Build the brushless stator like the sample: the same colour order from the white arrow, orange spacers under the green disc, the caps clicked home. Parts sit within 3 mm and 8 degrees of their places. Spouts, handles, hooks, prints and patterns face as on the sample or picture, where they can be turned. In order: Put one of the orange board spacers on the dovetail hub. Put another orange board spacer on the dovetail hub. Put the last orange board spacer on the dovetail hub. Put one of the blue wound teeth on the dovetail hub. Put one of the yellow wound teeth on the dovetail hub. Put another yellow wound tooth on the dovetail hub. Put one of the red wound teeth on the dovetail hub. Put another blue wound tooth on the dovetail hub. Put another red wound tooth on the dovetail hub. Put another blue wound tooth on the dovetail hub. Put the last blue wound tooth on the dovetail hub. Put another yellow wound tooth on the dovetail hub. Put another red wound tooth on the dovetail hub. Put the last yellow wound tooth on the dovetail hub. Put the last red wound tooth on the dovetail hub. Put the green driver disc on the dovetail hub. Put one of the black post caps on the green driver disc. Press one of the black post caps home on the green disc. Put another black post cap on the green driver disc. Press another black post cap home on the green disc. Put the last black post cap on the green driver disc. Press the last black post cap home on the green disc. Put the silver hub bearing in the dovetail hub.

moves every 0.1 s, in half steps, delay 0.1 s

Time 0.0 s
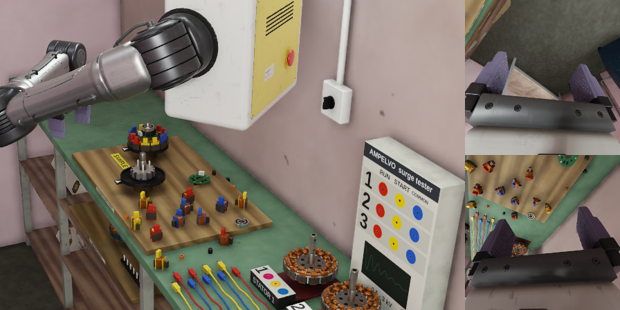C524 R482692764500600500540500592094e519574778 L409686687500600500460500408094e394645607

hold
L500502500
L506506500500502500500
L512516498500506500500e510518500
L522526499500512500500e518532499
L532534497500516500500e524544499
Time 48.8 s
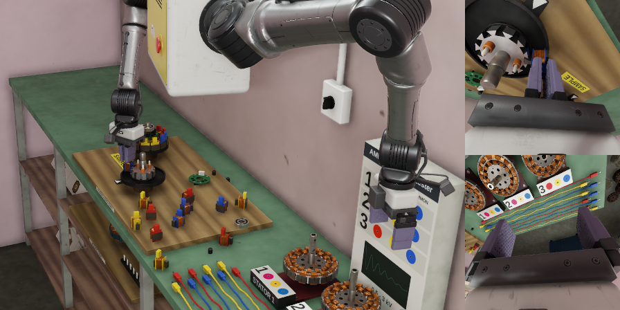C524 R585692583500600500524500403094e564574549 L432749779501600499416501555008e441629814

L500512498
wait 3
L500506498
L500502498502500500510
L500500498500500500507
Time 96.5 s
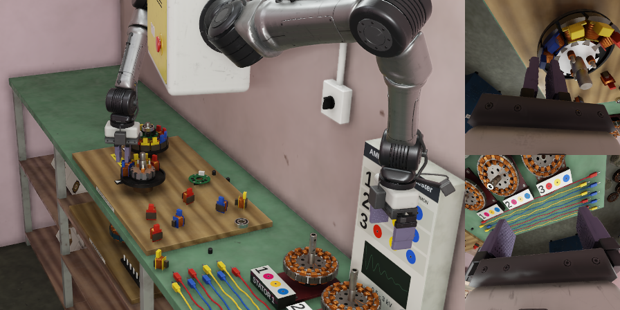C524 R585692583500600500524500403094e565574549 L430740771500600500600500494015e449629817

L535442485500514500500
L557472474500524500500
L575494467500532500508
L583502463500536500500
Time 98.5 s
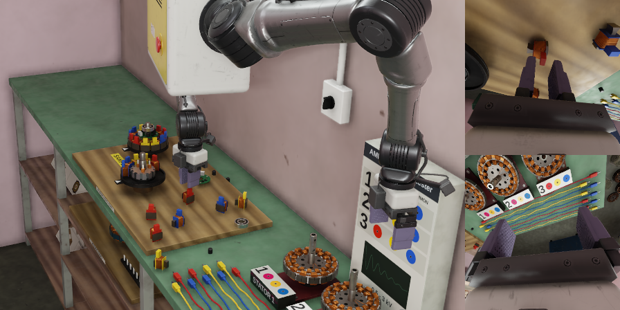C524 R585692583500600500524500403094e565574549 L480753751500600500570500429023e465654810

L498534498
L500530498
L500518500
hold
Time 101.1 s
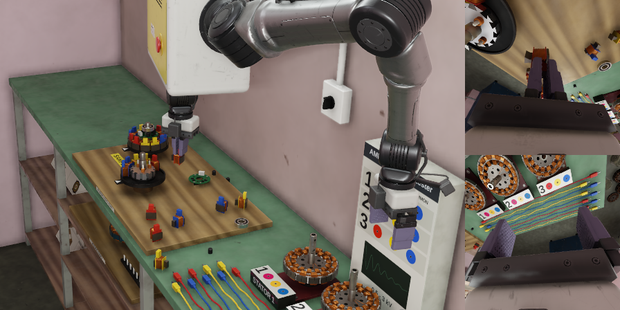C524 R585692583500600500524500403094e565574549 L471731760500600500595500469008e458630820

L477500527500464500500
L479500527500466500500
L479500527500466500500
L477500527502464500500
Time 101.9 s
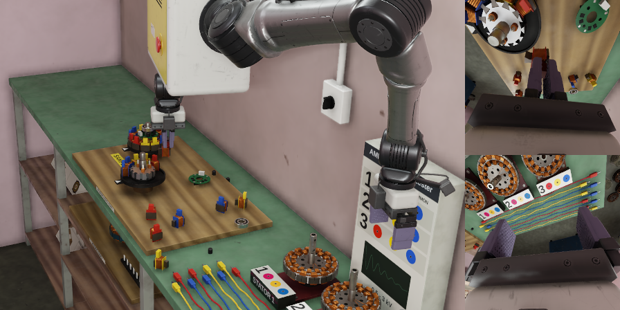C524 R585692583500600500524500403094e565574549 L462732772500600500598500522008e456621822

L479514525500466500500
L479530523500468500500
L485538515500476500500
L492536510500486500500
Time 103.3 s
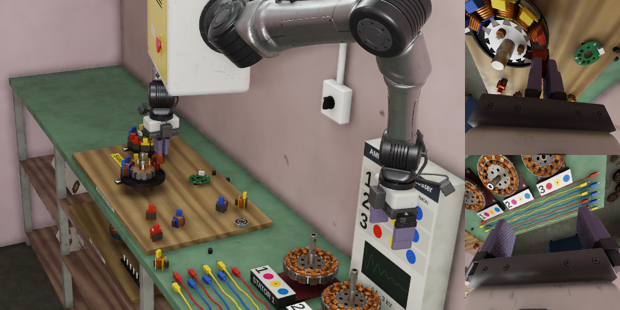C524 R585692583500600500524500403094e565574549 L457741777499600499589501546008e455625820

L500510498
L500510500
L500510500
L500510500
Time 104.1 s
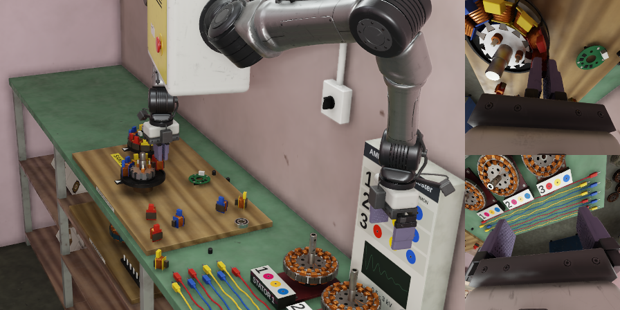C524 R585692583500600500524500403094e565574549 L457746777499600499589501546008e455629819

L500510500
L500512500
L500514500
L500514498
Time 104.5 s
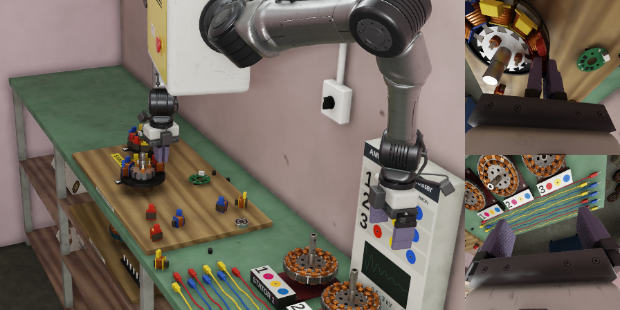C524 R585692583500600500524500403094e565574549 L457747777499600499589502546008e454631819

L500514498
L500514500
L500514500
L500512500
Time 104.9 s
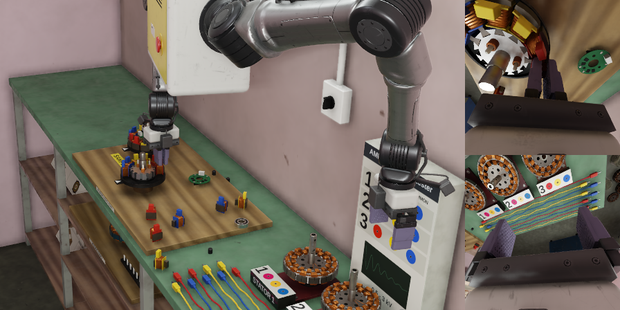C524 R585692583500600500524500403094e565574549 L457749777499600499589501546008e454632818

hold
L498504498
L498500498
hold
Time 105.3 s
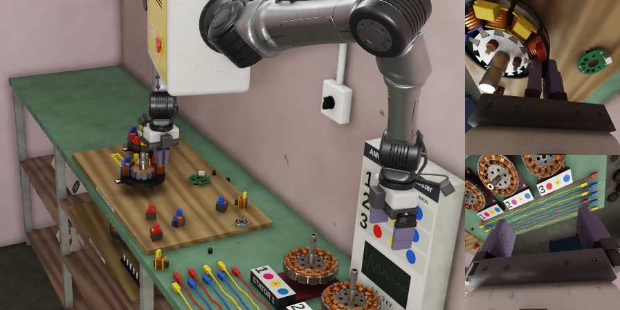C524 R585692583500600500524500403094e565574549 L457749777500600499589501546008e454632818

hold
L500500500500500500500
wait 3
L500500500500500500510
L500500500500500500507
hold
hold
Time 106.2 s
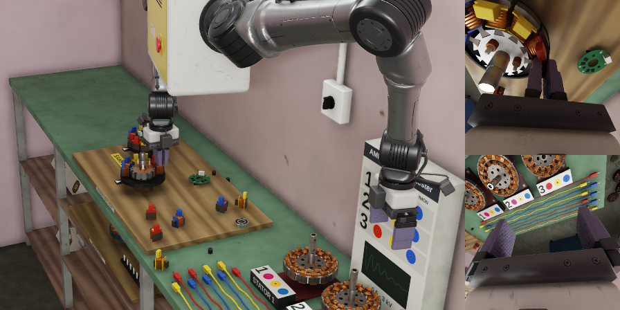C524 R585692583500600500524500403094e565574549 L457749777500600499589500546008e454632818

hold
hold
hold
L500486500
L500470498
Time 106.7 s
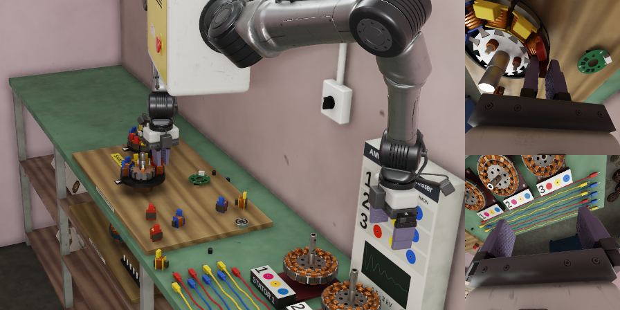C524 R585692583500600500524500403094e565574549 L457749777500600499589500546015e454631818

L502458490500498500500
L507458476500494500500
L514472451500488500500
L523490425500484500508
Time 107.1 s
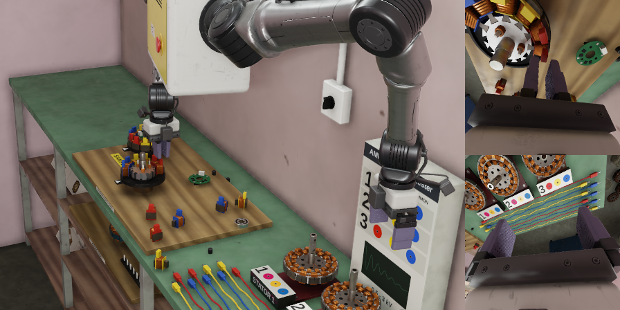C524 R585692583500600500524500403094e565574549 L458740774500600500587500549015e454628820

L528500405500480500500
L530502399500478500500
L532500397500476500500
L532500397500476500500
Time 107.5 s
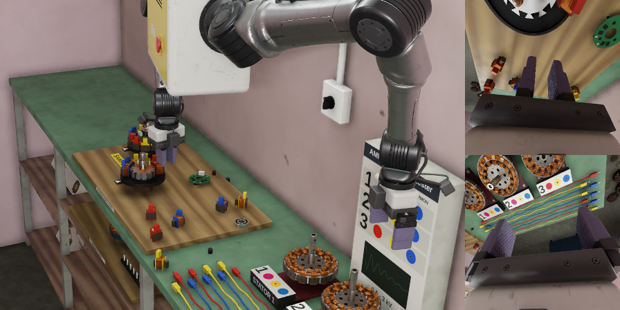C524 R585692583500600500524500403094e565574549 L464740754500600500579500562023e452642813

L530500397500476500500
L530502399500476500500e496586442
L530520403500478500500
L530542409500480498500
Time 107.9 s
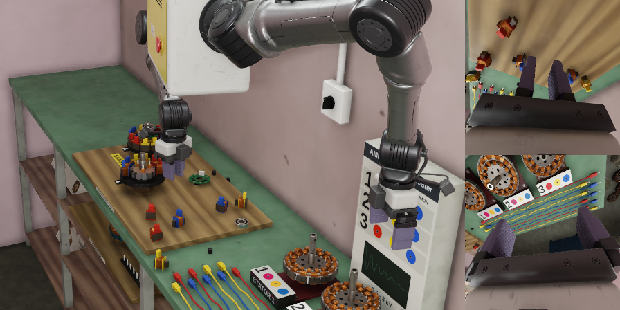C524 R585692583500600500524500403094e565574549 L470741732499600500566501575023e451661800

L521556429500484500500
L512556454500490500500
L509536480
L502514494
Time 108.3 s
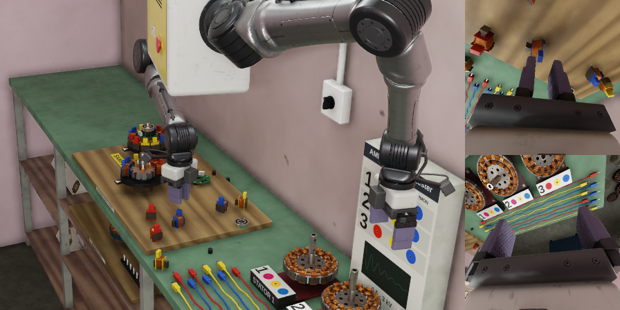C524 R585692583500600500524500403094e565574549 L475752719500600500559500581023e450672789

L500502500500500500500
hold
L500500500
L500510502
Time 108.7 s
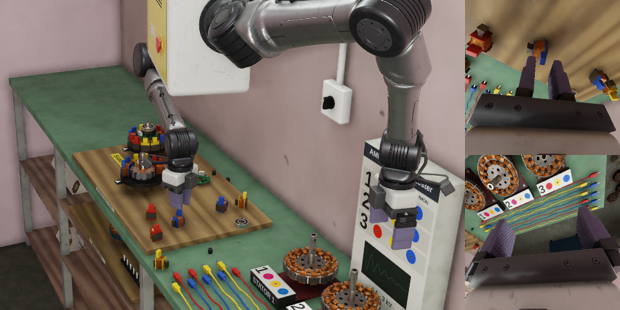C524 R585692583500600500524500403094e565574549 L475752718500600500558500581023e450673789

L500524502
L500532500500498500500
L500532498
L498520500
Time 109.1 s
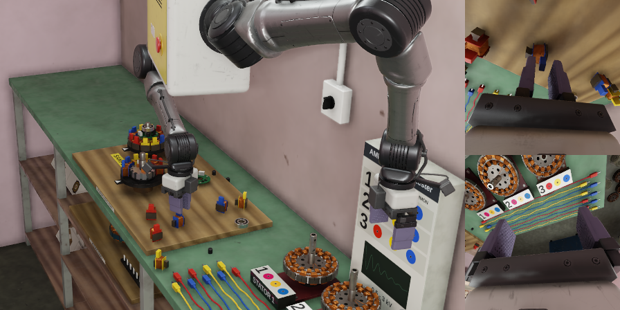C524 R585692583500600500524500403094e565574549 L475758718500600500558500582023e451674787

hold
hold
L500500500500500500478
hold
hold
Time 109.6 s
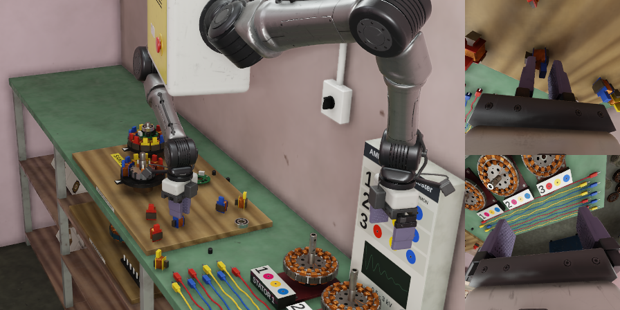C524 R585692583500600500524500403094e565574549 L475759718500600500558500582023e451675786

hold
hold
hold
hold
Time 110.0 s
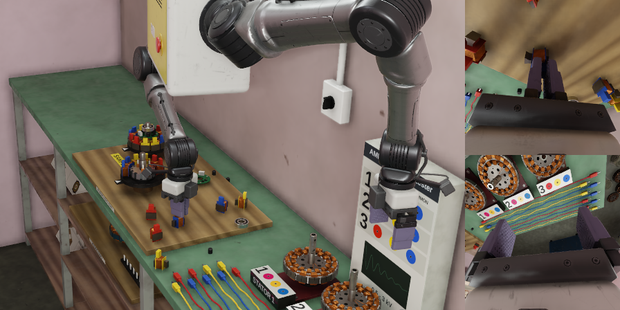C524 R585692583500600500524500403094e565574549 L475759718500600500558500582008e451675786

L500492500
L500482500
L498468508500504500500
L495456516500508500500
L491450534500518500500
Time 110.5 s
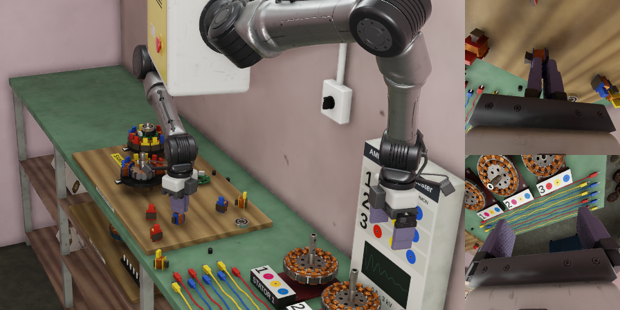C524 R585692583500600500524500403094e565574549 L474754719500600500559500580008e450672790

L484448547500526500500e510452558
L482448559500532500500
L480450563500536500500
L479460565500536500500
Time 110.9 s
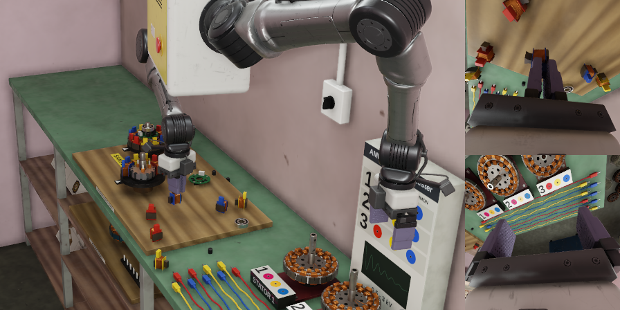C524 R585692583500600500524500403094e564574549 L471743730500600500574500567008e452659803

L479472565500536500500
L479484565500536500500
L479496565500536500500
L479500567500536500500
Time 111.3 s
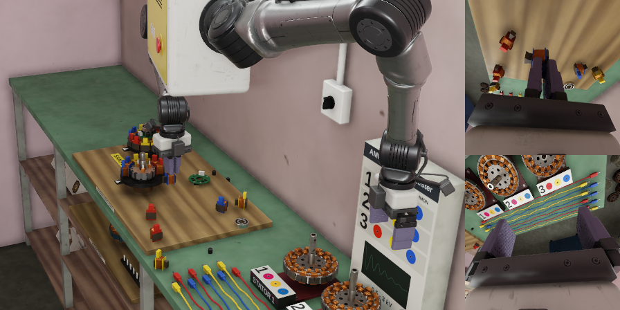C524 R585692583500600500524500403094e565574549 L466738744500600500590500544008e454646812

L479500565500536500500
L479500565500536500500
L479500565500536500500
L482500563500534500500
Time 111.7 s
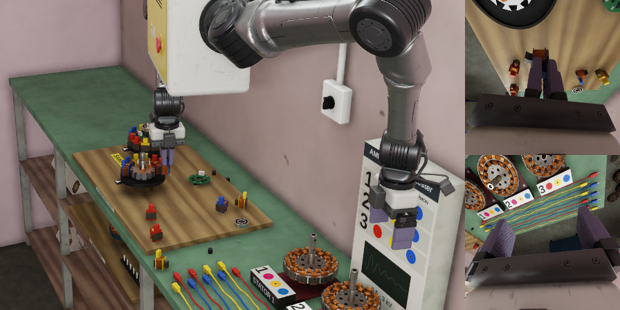C524 R585692583500600500524500403094e565574549 L462738758500600500598500519008e455634818

L482500559502532500500
L486506546502524500500
L491512528500516500500
L496510512
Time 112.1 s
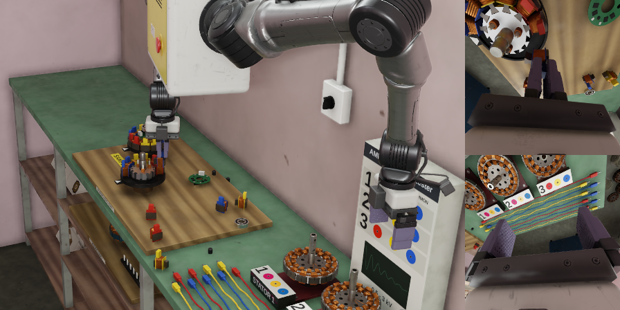C524 R585692583500600500524500403094e565574549 L459739769500600500600500498008e456629820

L498504504
L498500500500500500500
hold
L500500500
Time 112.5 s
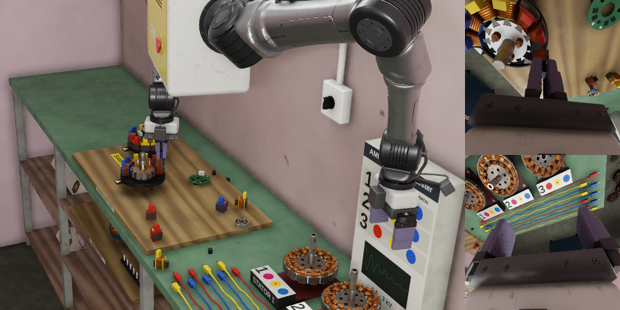C524 R585692583500600500524500403094e565574549 L458740770500600500600500495008e456629820

hold
L502504500500500502500
L500506500
L500510500
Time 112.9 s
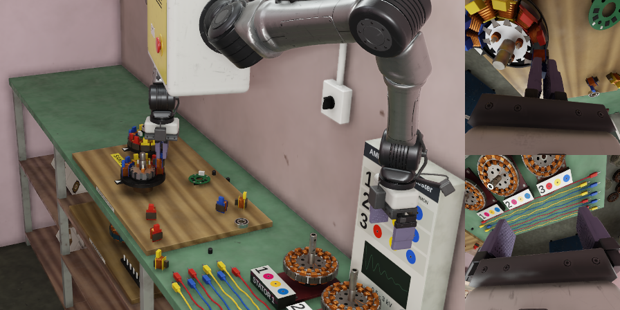C524 R585692583500600500524500403094e564574549 L459741770499600500600501496008e456629820

L500510502
L500512502
L500512500
L500510498
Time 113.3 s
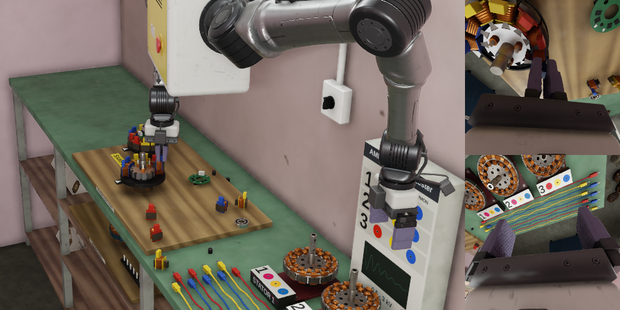C524 R585692583500600500524500403094e564574549 L458743771499600500600501495008e456631819

L500510500
L500512502
L500512500
L500510498
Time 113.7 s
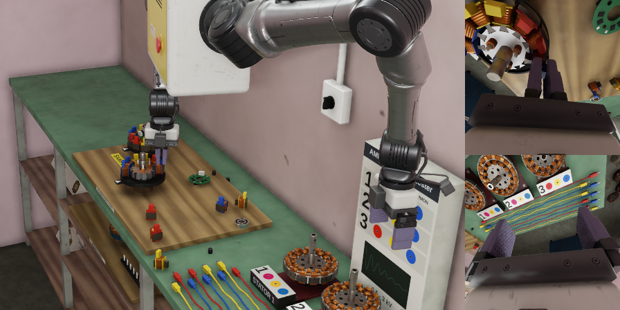C524 R585692583500600500524500403094e564574549 L458746770499600500600501495008e456633818

L500512500
L500514500
L500516500
L500516500
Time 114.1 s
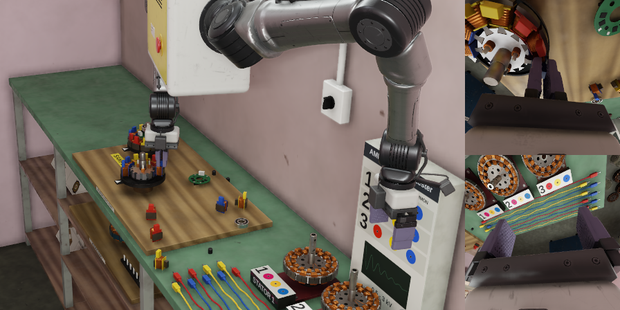C524 R585692583500600500524500403094e565574549 L458747771499600500600501495008e456635818

L500516500
L500516500
L500514500
hold
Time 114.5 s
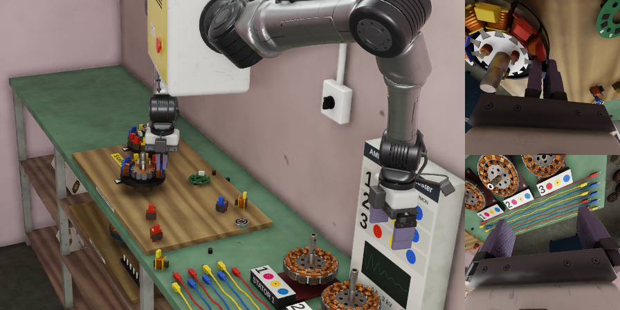C524 R585692583500600500524500403094e565574549 L458749771499600500600501495008e456636817

L500506500
L500502500
L500500500
hold
hold
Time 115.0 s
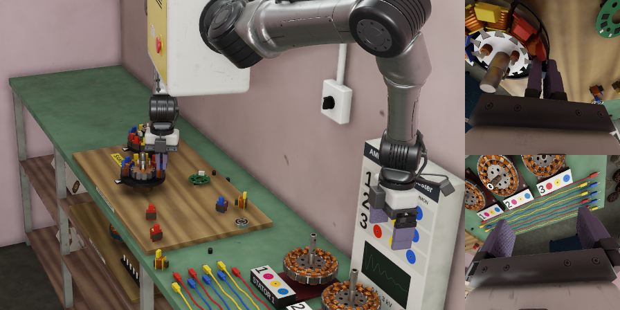C524 R585692583500600500524500403094e564574549 L458749771500600500600500495008e456636817

L500502500500500500510
L500502500500500500507
hold
hold
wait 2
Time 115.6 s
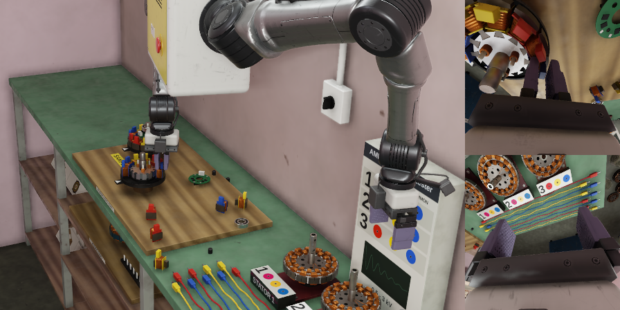C524 R585692583500600500524500403094e565574549 L458749771500600500600500495015e456636817

L500492500
L500476500
L502464498
L508458494500496500500
L519464487500488500500
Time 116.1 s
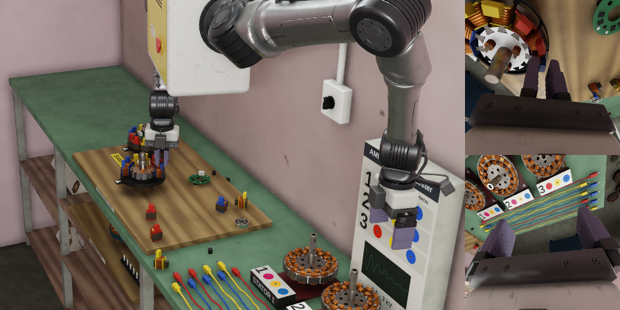C524 R585692583500600500524500403094e565574549 L459744770500600500600500496015e456631819

L533482477500476500500
L545496466500470500500
L554500460500466500500
L558500460500464500508
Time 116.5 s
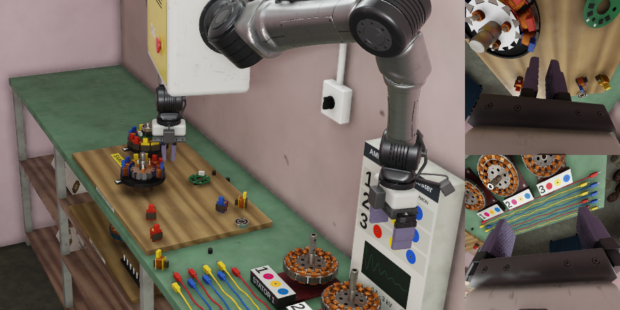C524 R585692583500600500524500403094e565574549 L467740764500600500599500514015e457634818

L556502462500462500500e516538489
L556500460500462500500
L556500460500464500500
L556500460500464500500
